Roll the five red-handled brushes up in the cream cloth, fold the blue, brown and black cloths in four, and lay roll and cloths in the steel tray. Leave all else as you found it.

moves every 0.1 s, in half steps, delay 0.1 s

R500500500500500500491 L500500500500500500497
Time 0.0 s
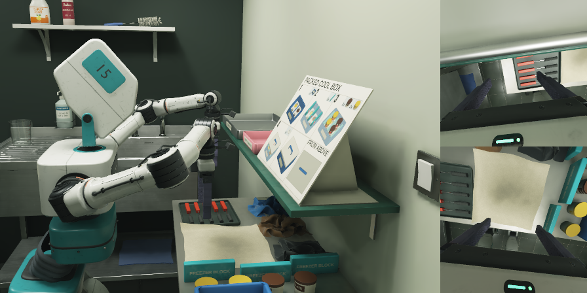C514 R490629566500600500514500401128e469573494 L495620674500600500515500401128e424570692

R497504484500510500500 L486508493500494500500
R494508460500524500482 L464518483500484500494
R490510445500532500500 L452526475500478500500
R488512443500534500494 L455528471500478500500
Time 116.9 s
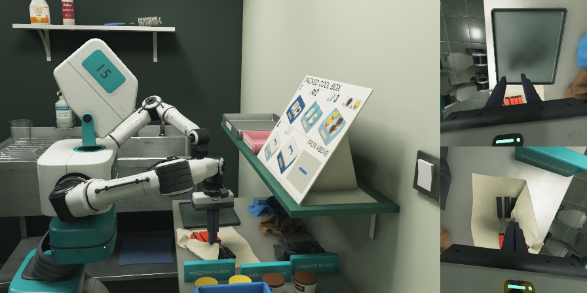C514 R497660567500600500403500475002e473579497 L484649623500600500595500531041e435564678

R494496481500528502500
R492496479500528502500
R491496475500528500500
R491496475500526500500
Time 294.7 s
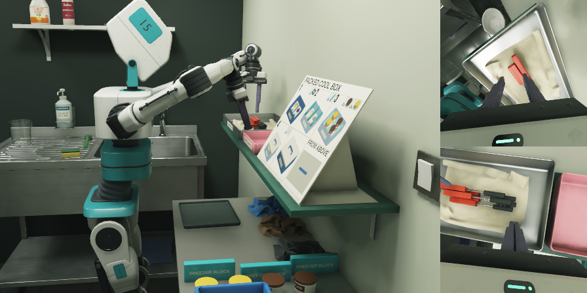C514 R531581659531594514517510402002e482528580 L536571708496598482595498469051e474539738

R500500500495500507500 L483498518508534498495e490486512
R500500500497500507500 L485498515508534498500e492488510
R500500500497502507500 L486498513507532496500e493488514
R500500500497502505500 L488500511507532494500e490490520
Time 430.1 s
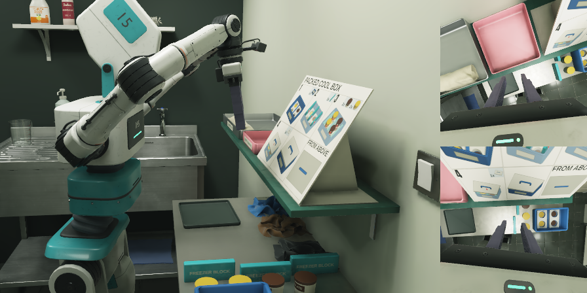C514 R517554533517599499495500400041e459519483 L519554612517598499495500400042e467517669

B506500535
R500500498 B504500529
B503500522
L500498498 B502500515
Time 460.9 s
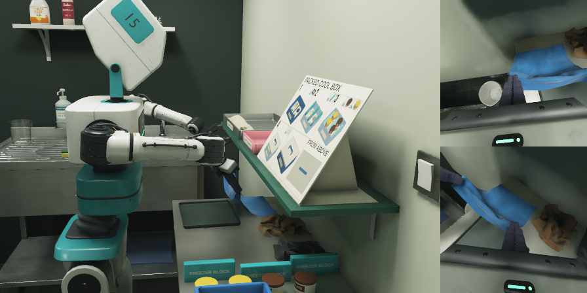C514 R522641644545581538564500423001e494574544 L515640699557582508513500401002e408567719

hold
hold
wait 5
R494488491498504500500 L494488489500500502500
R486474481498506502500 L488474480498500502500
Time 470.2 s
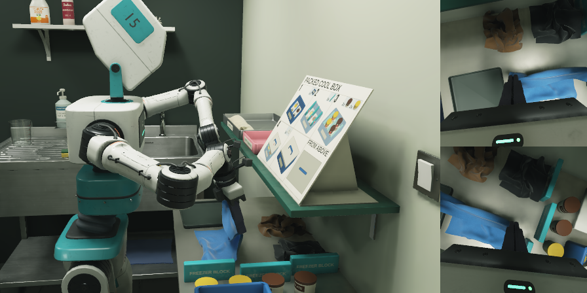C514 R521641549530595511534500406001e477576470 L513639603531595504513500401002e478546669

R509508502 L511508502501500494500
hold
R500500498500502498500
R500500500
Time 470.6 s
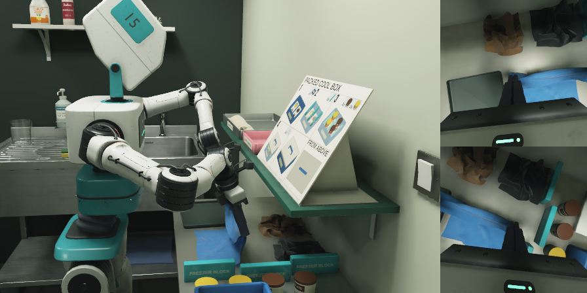C514 R522643549532594511533500406001e477578470 L515640604534594504513500401002e479547669

hold
hold
hold
R487502495499500504500 L485502495499500504500
R471504490497502507500 L469506490500500508500
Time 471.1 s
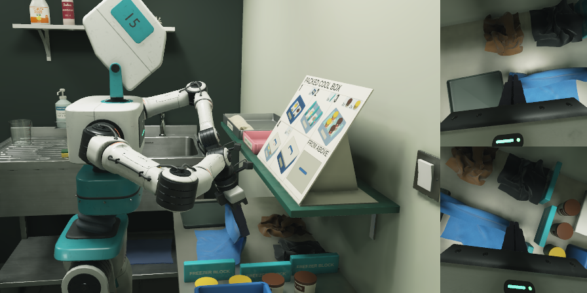C514 R522643549532594511533500406001e477578470 L515640604534594504513500401002e479547669

R460506486498504509500 L458510486500500508500
R456508483498504509500 L454510485500500508500
R454508483498502509500 L452512484498500511500
R454510483496502511500 L452514484498500511500
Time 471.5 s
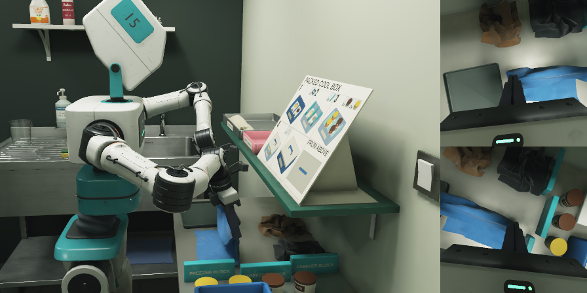C514 R515644546527596509531500405001e475578468 L507642601529596504513500401002e480548667

R452514484496504511500 L452518486498500511500
R452518486498504509500 L450522486500500510500
R450524486498504509500 L448526484500500508500
R452528486498504511500 L450530486498500509500
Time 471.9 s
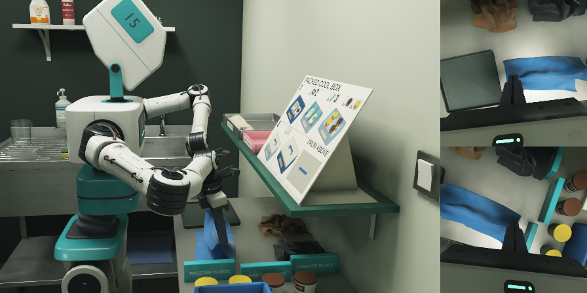C514 R504647543521598506529500404001e472578465 L497646598521598503513500401002e481550665

R463530489496502511500 L461532490498500511500e506514489
R476530495498502509500 L474532493498500511500e505518487
R489530498499502504500 L489530496
R502530500 L500532500
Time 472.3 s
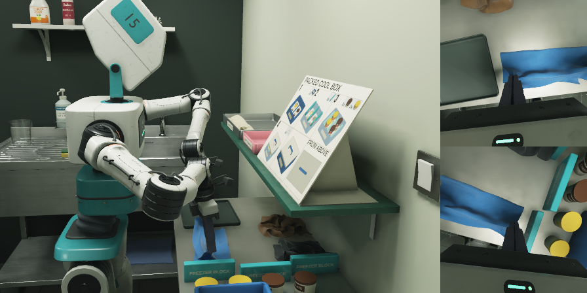C514 R496653540514599504527500404001e470581464 L488652595514599502513500401002e483554662

R506532501 L506534501
R510532500 L510534500
R513530501 L513532501
R513526501 L513528501
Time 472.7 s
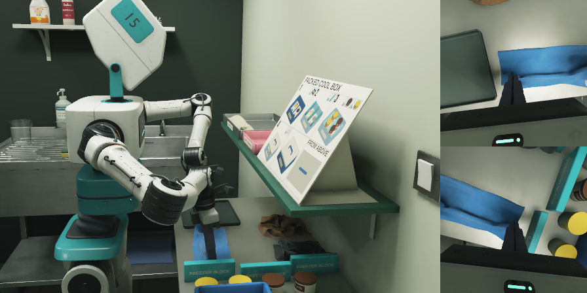C514 R497660540513599504526500404001e470584465 L489660595513599501513500401002e484559661

R509520502 L508520500
R506514501 L506514501
hold
hold
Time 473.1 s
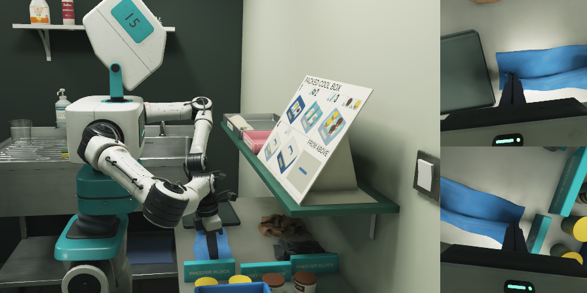C514 R499665540513599504527500404001e471586466 L491664595514599501513500401002e484562661

hold
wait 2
R496494501 L502498502
R492488502 L502494502
R488484501 L504490501
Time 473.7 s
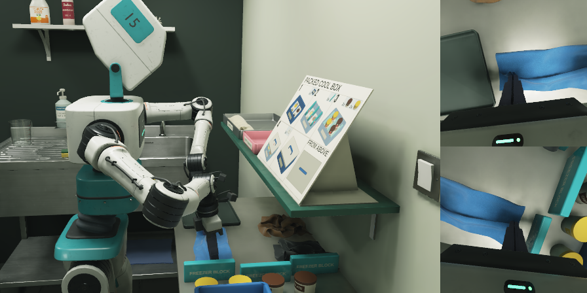C514 R499664541514599504527500404001e471585466 L491664595514599501513500401002e484562661

R486482501 L505490503
R486484501e502488498 L507492503
R486490501 L507494503
R484498501 L507500503
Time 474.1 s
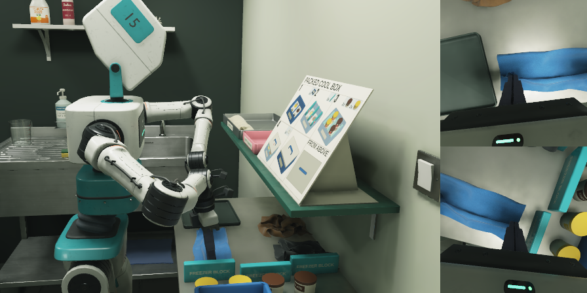C514 R496661541514599504527500404001e471584465 L492663596514599501513500401002e484561662

R484504501 L507504503
R486508501 L507508503
R490512500 L506508501
R496514501 L504508501
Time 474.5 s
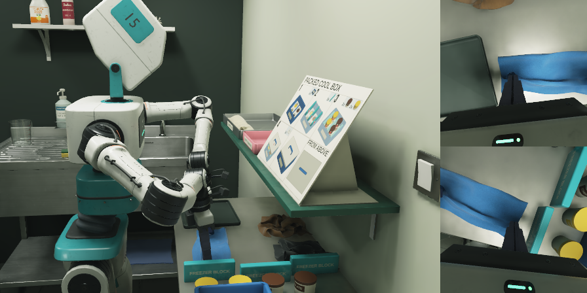C514 R493661541514599504526500404001e470584465 L494663596514599501513500401002e483561662

R500516500 L502508500
R504514501 L502506500
R504512501 L502504500
hold
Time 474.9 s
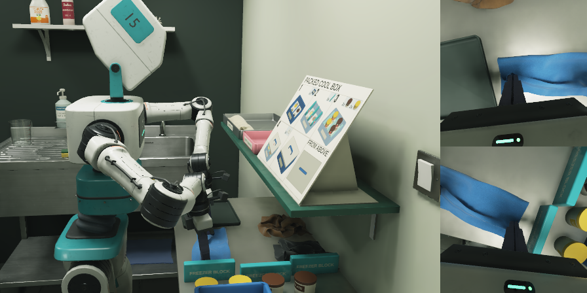C514 R493664541514599504526500404001e470585465 L494665596514599501513500401002e484562662

hold
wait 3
L498502502500500500510
L498500502500500500513
hold
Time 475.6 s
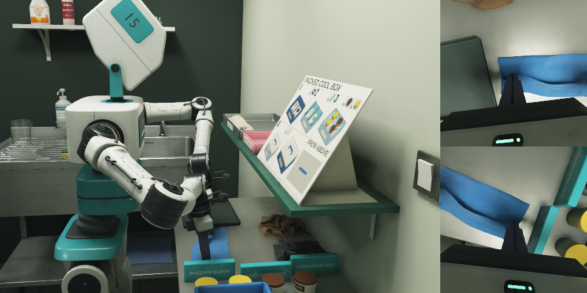C514 R493665541514599504527500404001e470586466 L494665597514599501513500401002e484562662

L501500504502500500520
hold
L500498502500500500513
hold
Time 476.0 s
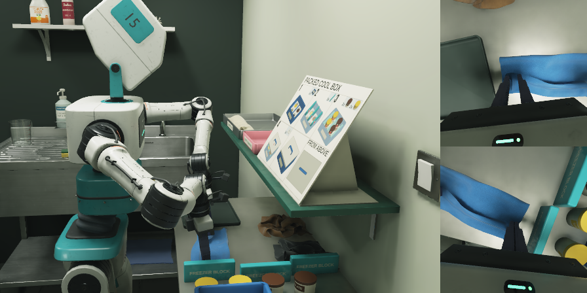C514 R493665541514599504526500404001e470586466 L494665597514599502513500401022e484562662

hold
L500500500
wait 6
L495498503499500504497
L489496504498500511500
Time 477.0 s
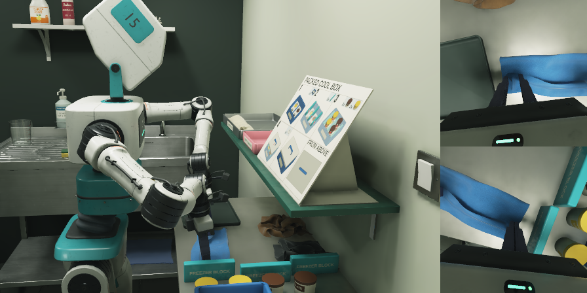C514 R493665541514599504526500404001e470586466 L494664597514599502513500401029e483562662

L487496505499500513496
L488498502498500511500
L490502502499500506500
L492504502
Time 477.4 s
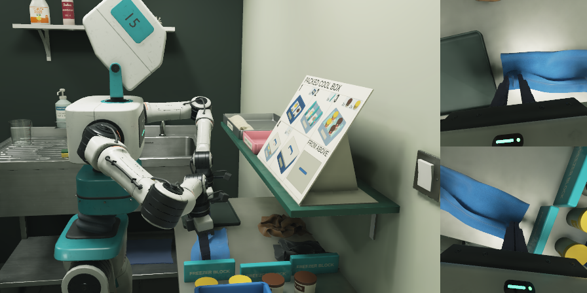C514 R493665541514599504527500404001e470586466 L492664598506600500513500401025e483562665

L492508502
L494510501
L496508501500500500497
L498506500500500500508
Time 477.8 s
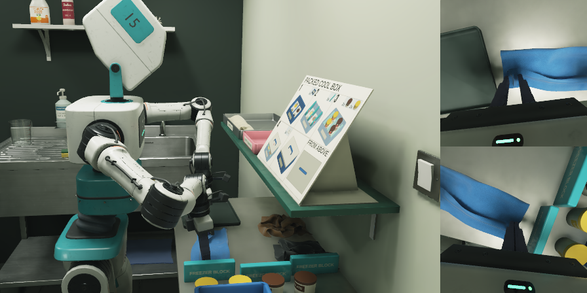C514 R493665541514599504526500404001e470586466 L490665599505600500513500401025e483563665

L498504500
hold
hold
L500500500500500500496
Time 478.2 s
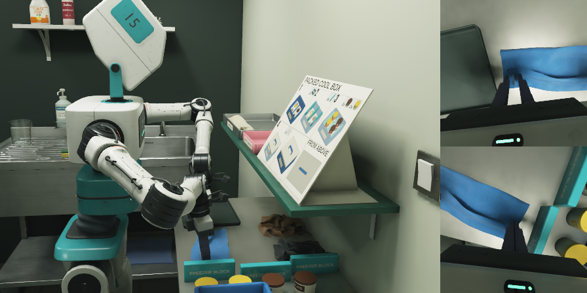C514 R493665541514599504526500404001e470586466 L490666599505600500513500401023e483564665

hold
hold
L502500498
hold
L500500500
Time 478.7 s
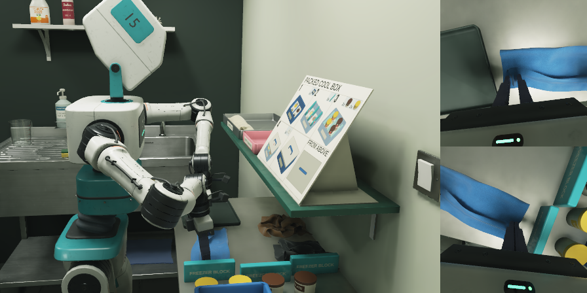C514 R493665541514599504526500404001e470586466 L490666598505600500513500401020e483564665

L498500500500500500496
L500500498
L501500496500500500496
L501500496
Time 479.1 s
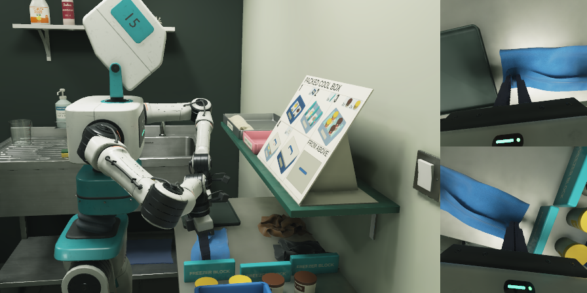C514 R493665541514599504526500404001e470586466 L490666598505600500513500401012e483564664

L501500494500500500497
L501500494
L501500494500500500497
L501500494
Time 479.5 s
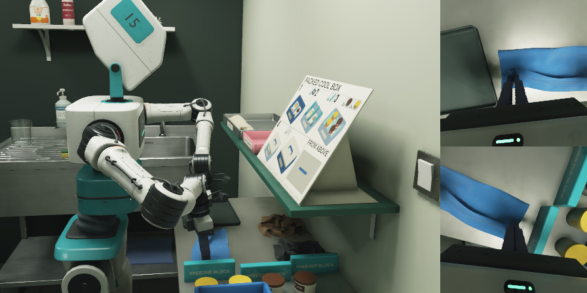C514 R493665541514599504526500404001e470586466 L490666597505600500513500401003e483564663

L501500496500500500504
L500500498
hold
L500500500500500500495
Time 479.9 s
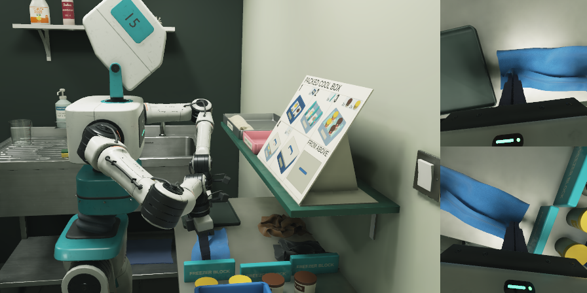C514 R493665541514599504527500404001e470586466 L490666596505600500513500401003e483564662

hold
L502500498
hold
hold
hold
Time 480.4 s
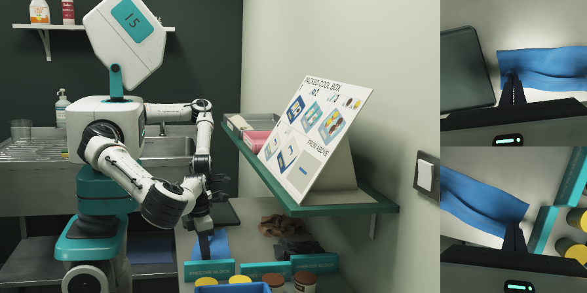C514 R493665541514599504526500404001e470586466 L490666596505600501513500401002e484564662

hold
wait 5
L502490502
L505480503
L509472502
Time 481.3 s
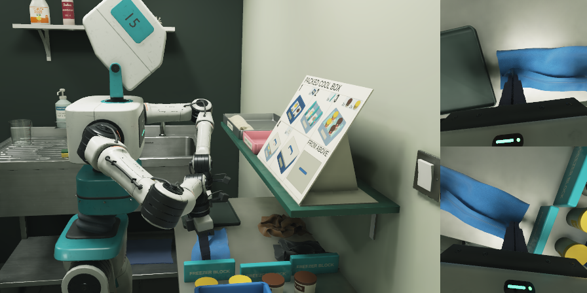C514 R493665541513599504526500404001e470586466 L490665596505600500513500401002e483564662

L509472502
L507476503
L507482503
hold
